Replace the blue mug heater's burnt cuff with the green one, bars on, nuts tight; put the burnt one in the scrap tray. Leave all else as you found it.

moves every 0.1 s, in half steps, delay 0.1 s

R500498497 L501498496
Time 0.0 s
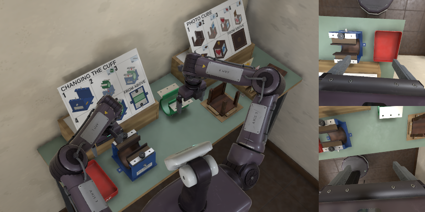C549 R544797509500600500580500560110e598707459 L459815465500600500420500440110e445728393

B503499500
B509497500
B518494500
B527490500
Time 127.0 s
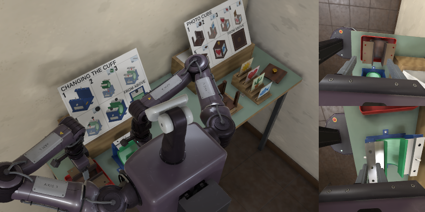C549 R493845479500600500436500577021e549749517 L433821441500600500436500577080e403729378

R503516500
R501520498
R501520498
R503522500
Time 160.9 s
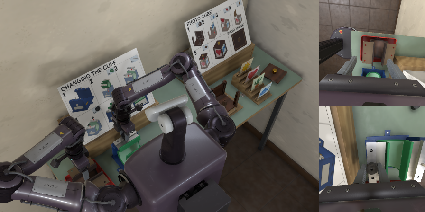C549 R471851505500600500560500420028e534742512 L433821441500600500436500577080e403729378

R503500500500608500500
R503500500500610500500
R503500500500610500500
R503500500500608500500
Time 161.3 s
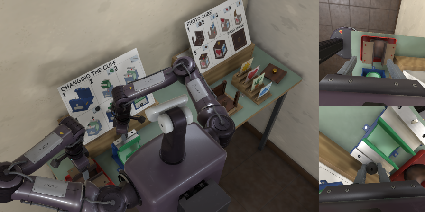C549 R471851505500600500480500402028e537749514 L433821441500600500436500577080e403729378

R503500500500608500500
R503500500500610500500e497506500
R503500500500608500500
R503500500500608500500e496500499
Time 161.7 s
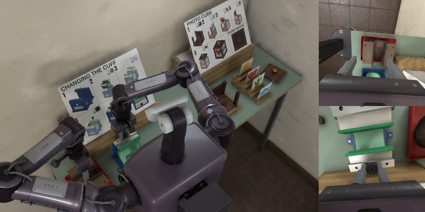C549 R471851505500600500414500449028e539754515 L433821441500600500436500577080e403729378

R503500500500608500500e496500499
R503500500500608500500e497496498
R503500500500610500500
R503500500500610500500e496502499
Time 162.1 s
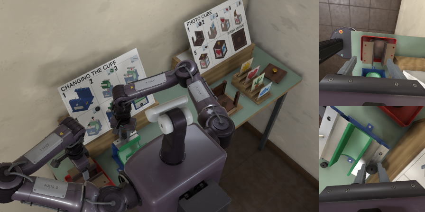C549 R471851505500600500404500529028e539754515 L433821441500600500436500577080e403729378

R503500500500608500500e494496498
R503500500500608500500e494496498
R503500500500608500500
R503500500500608500500e496504499
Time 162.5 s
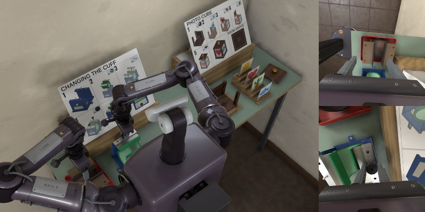C549 R471851505500600500458500591028e539754515 L433821441500600500436500577080e403729378

R503500500500610500500e497500498
R504500498500610500500e496498499 Le501498506
R504500498500608500500e496504499
R504500498499600502510
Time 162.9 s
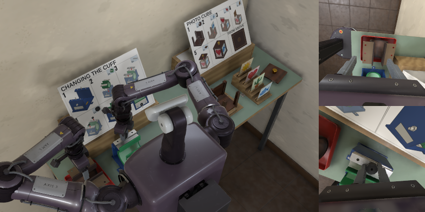C549 R471851505500600500540500592028e539754515 L433821441500600500436500577080e403728378

R504500498499562502508
R504500498500522500500
hold
hold
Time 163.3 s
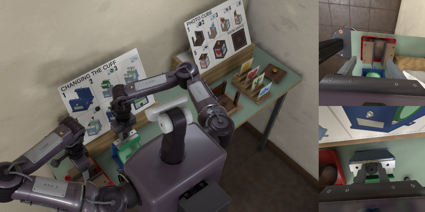C549 R471851505500600500578500562028e540756515 L433821442500600500436500577080e403729378

hold
hold
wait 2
R503498500500454500500e491488498
R503498500500406500500
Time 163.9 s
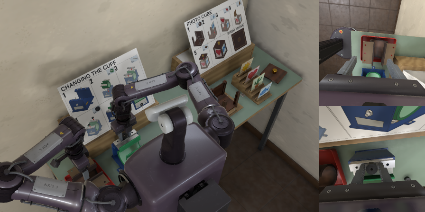C549 R471851505500600500578500562036e540757515 L433821441500600500436500577080e403729378

R501498498500392500500e488472499
R501498498500392500500
R501498498500390500500
R503498500500392500500e489470494
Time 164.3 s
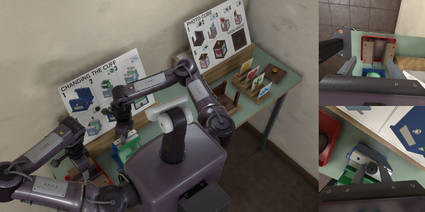C549 R471851505500600500513500599036e538751514 L433821441500600500436500577080e403728378

R503498500500392500500
R503498500500390500500
R503498500500390500500e484474491
R503498500500392500500
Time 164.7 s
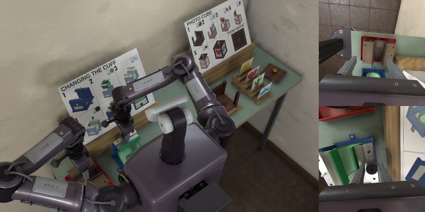C549 R471851505500600500435500576036e536745513 L433821441500600500436500577080e403729378

R501498498500392500500
R503498500500392500500e492486494
R503498500500392503500e497496498
R503500500500392500500e500500500
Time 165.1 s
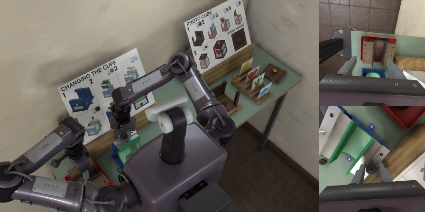C549 R471851505500600500400500502036e533740511 L433821441500600500436500577080e403728378

R503498500500390500500e496504499
R501498498500392500500e496504499
R503498500500392500500e498498499
R503498500500390500500e500500500
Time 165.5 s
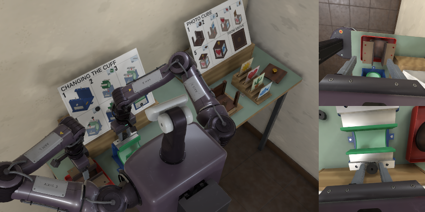C549 R471851505500600500431500427036e533739511 L433821441500600500436500577080e403728378

R501498498499392502500e497508500
R501500498499392502500e494504498
R503500500502392501500e494502498
R503498500502390501500e498498499
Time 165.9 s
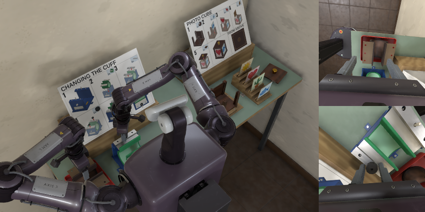C549 R471851505500600500497500400036e533739511 L433821441500600500436500577080e403728378

R503498500500392500500e498498499
R503498500500398500479e497510500
R503498500500438500500
R503498500500480500500
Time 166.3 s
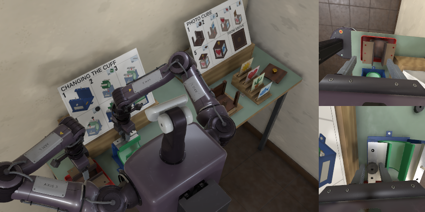C549 R471851505500600500578500438036e533739511 L433821441500600500436500577080e403728378

hold
R504500498500508500500
R501500498500544500500
R501500498500584500500
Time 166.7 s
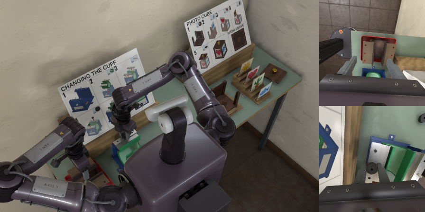C549 R471851505500600500582500443028e533739511 L433821441500600500436500577080e403728378

R501500498500602500500
R501500498500606500500
R501500498500606500500
R501500498502604501500
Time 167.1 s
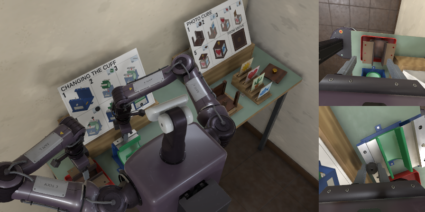C549 R471851505500600500535500406028e536746513 L433821442500600500436500577080e403728378

R500500500502604501500
R500500500500604500500
R502500501500604500500
R502500501500606500500e499512502
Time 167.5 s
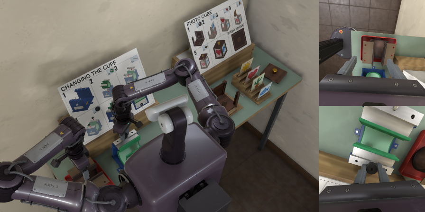C549 R471851505500600500448500415028e538752514 L433821441500600500436500577080e403728378

R502500501500606500500e496500499
R502500501500604500500e496500499
R502500501500604500500e496502499
R502500501500604500500e496504499
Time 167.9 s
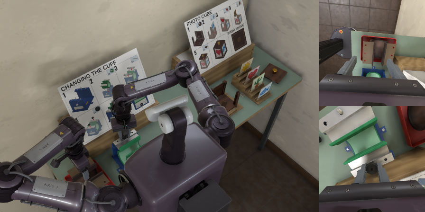C549 R471851505500600500402500479028e539754515 L433821441500600500436500577080e403728378

R502500501500604500500e496502499
R502500501500604500500e496506499
R503500500500604500500e496502499
R503500500500604500500e494500498 Le501498506
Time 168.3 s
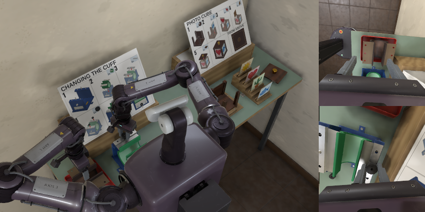C549 R471851505500600500417500556028e539754515 L433821441500600500436500577080e403729378

R503500500500594500500e494496498
R503500500500582500500
R503500500500566500500
R503500500500554500500e496500499 Le500500503
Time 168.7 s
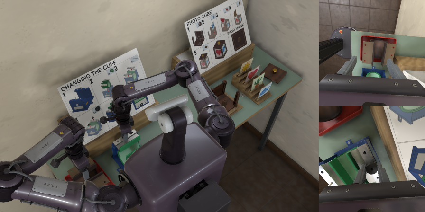C549 R471851505500600500473500596028e539754515 L433821441500600500436500577080e403728378

R503500500500544500500e492488497
R503500500500534500500 Le498508503
R503500500500520500500
hold
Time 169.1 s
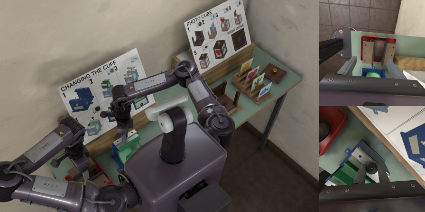C549 R471851505500600500505500600028e539754515 L433821441500600500436500577080e403729378

hold
hold
R503500500499504502511
hold
hold
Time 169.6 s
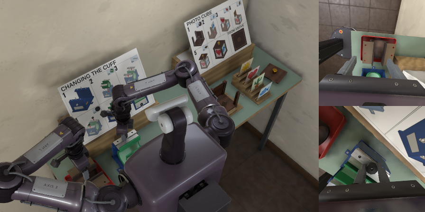C549 R471851505500600500507500600028e539754515 L433821441500600500436500577080e403729378

hold
hold
hold
hold
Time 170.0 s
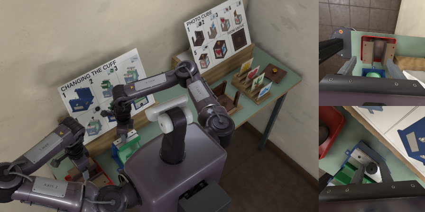C549 R471851505500600500508500600039e539754515 L433821442500600500436500577080e403729378

hold
hold
R503488500e496486499
R503476500500500500503
R504464498500496500500e497468498
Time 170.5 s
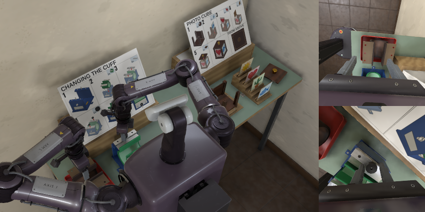C549 R471850505500600500509500600039e539753515 L433821442500600500436500577080e403729378

R514460498500492500500e506462499
R530470497500482500500e518470503
R548484496500466500500
R571494496500448500500
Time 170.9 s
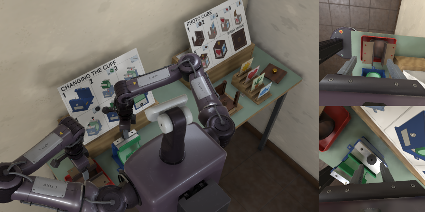C549 R475843505500600500498500600042e542746515 L433821441500600500436500577080e403729378

R591500496500434500500
R601498496500428500500
R603498493500424500500
R603500493500422500500
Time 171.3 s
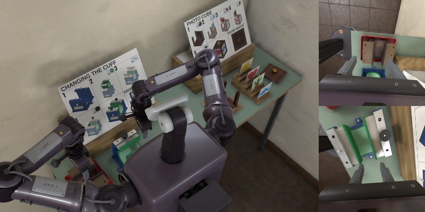C549 R495842504500600500449500586042e558742518 L433821442500600500436500577080e403729378

R603500493501422498500
R603504493501420498500
R598512494500416500500
R582532494500414500500e576528480
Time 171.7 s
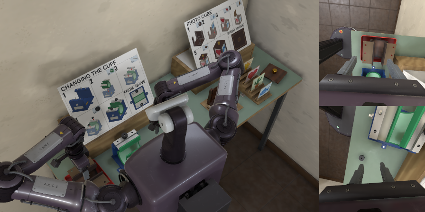C549 R518843503499600500409499541042e580742516 L433821442500600500436500577080e403729378

R564554496501412498500e554544485
R540576497501412498500e524558495
R518590499501416498500e498554503
R506586499500428500500e482544507
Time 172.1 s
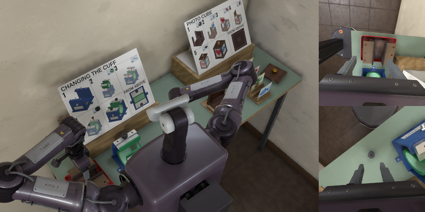C549 R530857502500600500403500475042e594751513 L433821442500600500436500577080e403729378

R500572497500442500500e476534509
R500550497500460500500
R502528497502476501500
R501510498502488501500
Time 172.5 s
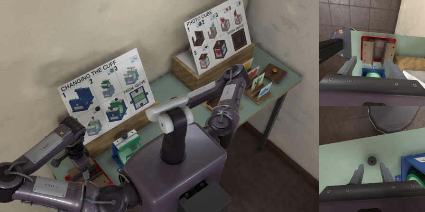C549 R530872502500600500420500440042e589759514 L433821442500600500436500577080e403729378

hold
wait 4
R500498497
hold
hold
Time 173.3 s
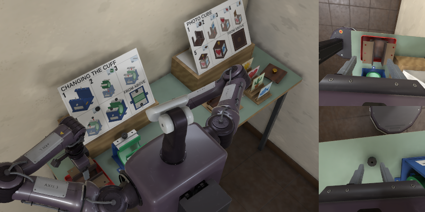C549 R530872502500600500422500438042e589759514 L433821442500600500436500577080e403729378

hold
R501508498
R501518498
R501532498
R500540497
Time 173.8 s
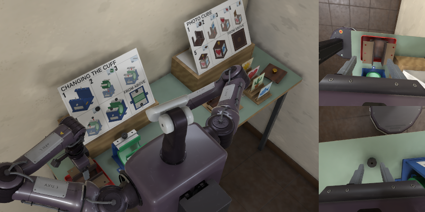C549 R530875502500600500422500438042e588760515 L433821442500600500436500577080e403729378

R501534498
R501522498
R501510498
hold
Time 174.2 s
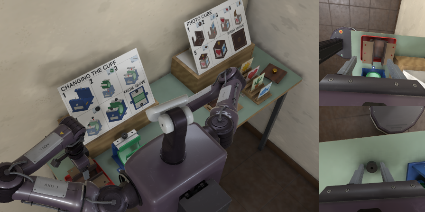C549 R530882502500600500422500438042e585764515 L433821442500600500436500577080e403729378

hold
R501498498500500500480
hold
hold
hold
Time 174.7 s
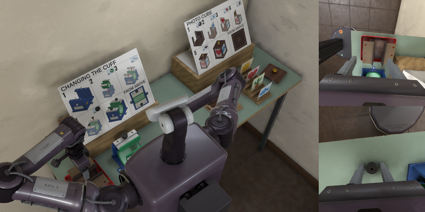C549 R530882502500600500422500438042e585764515 L433821442500600500436500577080e403729378

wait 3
R501498498500500500492
hold
hold
R500488497
R500476497500496500500
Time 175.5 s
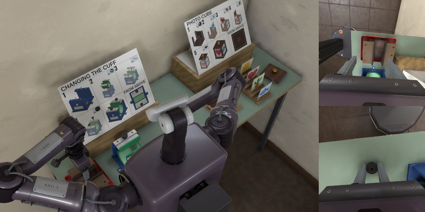C549 R530882502500600500422500438028e585764515 L433821442500600500436500577080e403729378

R501458498500484500500
R501440498500468500500
R501426498500444500500
R500418497500422500500
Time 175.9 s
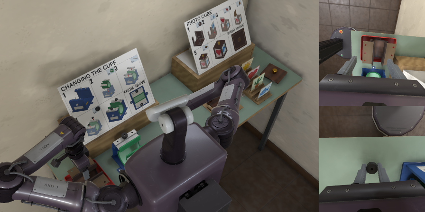C549 R530875502500600500428500431028e589759514 L433821442500600500436500577080e403729378

R496418495500410500500
R490422493500406500500
R480432487500404500500e484462505
R469444479501404498500e465464513
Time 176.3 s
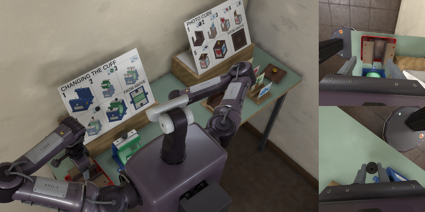C549 R529856501499600500489500401028e593752513 L433821442500600500436500577080e403729378

R457458470501404498500e444474518
R445472463498404499500e427478520
R434484458500404500500e410480520
R428492453500404500500
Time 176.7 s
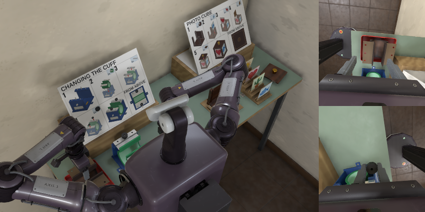C549 R519846495500600500560500420028e582745516 L433821442500600500436500577080e403729378

R425496450500404500500
R425498450499406502500
R432500454499418502500
R445500460500432500500e418488488
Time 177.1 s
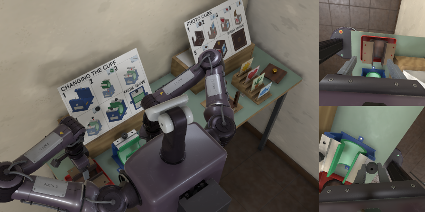C549 R502845485500600500598500482028e559742518 L433821442500600500436500577080e403729378

R462498474500452500500
R478498486500470503500
R493498492499486502500
hold
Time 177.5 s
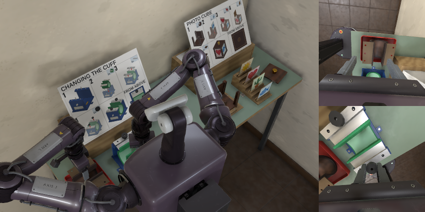C549 R493845479500600500598500521028e546740516 L433821441500600500436500577080e403729378

hold
hold
hold
hold
R503500500
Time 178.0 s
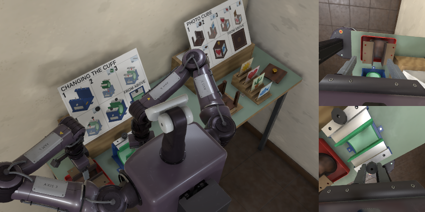C549 R493845479500600499597500522028e546740516 L433821441500600500436500577080e403729378

hold
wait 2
R503504500
R504510498502502501500
R504516498
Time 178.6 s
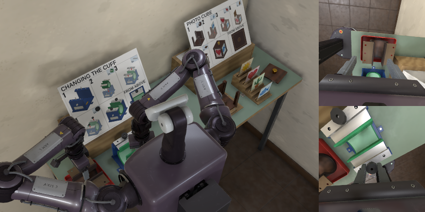C549 R493846479500600500598500522028e546741516 L433821441500600500436500577080e403729378

R503518500
R503516500
R503512500
R503506500
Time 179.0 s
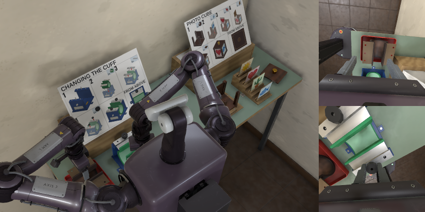C549 R493850479500600500598500521028e545743516 L433821441500600500436500577080e403729378

hold
hold
hold
R503502500500542500500
R503502500500586500500
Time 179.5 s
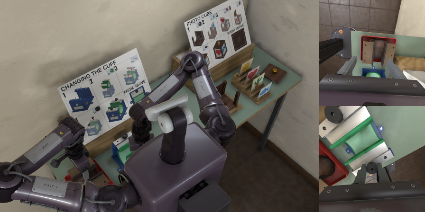C549 R493850479500600500599500517028e545743516 L433821441500600500436500577080e403729378

R503502500500602500500
R503502500500604500500
R504502501500604500500
R504502501500604500500e508518503 Le500500503
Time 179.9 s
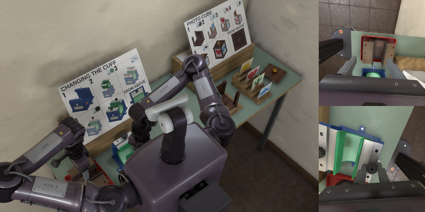C549 R493850479500600500583500444028e547748517 L433821441500600500436500577080e403729378

R504502501500604500500
R504502501500604500500
R504502501500602500500
R504502501500602500500e504512501 Le500500503
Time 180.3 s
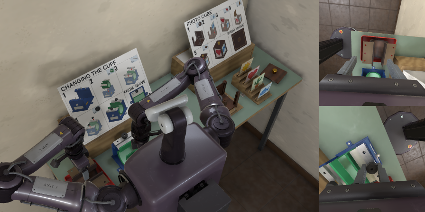C549 R493850479500600500528500404028e548753517 L433821441500600500436500577080e403729378

R504502501500604500500e497494500
R504502501500604500500
R504502501500604500500e503504502
R506502499500604500500e497494500
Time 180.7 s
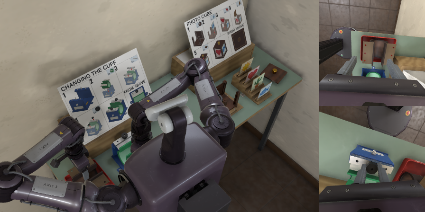C549 R493850479500600500444500417028e549754517 L433821441500600500436500577080e403728378

R506502499500604500500
R506502499500604500500e506512502
R506502499500604500500e497496500
R506502499500604500500e499494502
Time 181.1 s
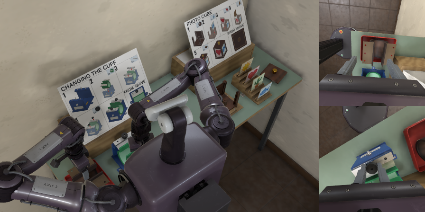C549 R493850479500600500402500481028e549754517 L433821441500600500436500577080e403729378

R506502499502604501500
R506502499502602501500e502504501
R506502499500602500500e497494500
R506502499500604500500
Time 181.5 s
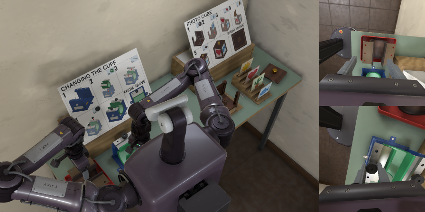C549 R493850479500600500417500556028e549754517 L433821442500600500436500577080e403729378

R506502499500604500500e504512501
R506502499500604500500e497494500
R506504499500604500500
R504504498500604500500e502510501
